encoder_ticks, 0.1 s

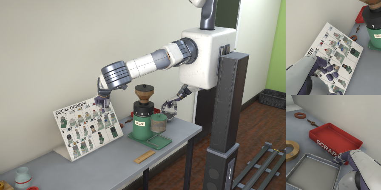R joints 14 33 -11 46 89 -51 -57, 487 -384 45, -12 35 -93, 95 32 -1, 85, tips 15 -2 125, 23 98 126, 6 98 125, -10 41 58, -21 40 53. L joints 51 81 -81 117 67 -30 7, 442 318 292, 0 0 -100, -82 58 0, 29, tips 15 -24 124, 24 -69 125, 6 -69 125, -10 -40 66, -22 -39 60. Torso joints 922. Base. Camera -642 1353 961, 58 -73 -36, -77 -63 3
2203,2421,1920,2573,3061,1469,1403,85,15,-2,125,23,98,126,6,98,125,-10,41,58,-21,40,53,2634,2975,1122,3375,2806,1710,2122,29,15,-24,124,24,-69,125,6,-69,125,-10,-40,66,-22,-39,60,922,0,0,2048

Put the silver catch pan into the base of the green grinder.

2054,2454,1915,2818,2999,1549,1591,71,16,19,127,23,87,128,6,86,125,-10,41,57,-21,41,52,2634,2975,1122,3374,2807,1710,2121,30,15,-24,124,24,-69,125,6,-70,125,-10,-40,66,-21,-39,60,922,0,0,2048
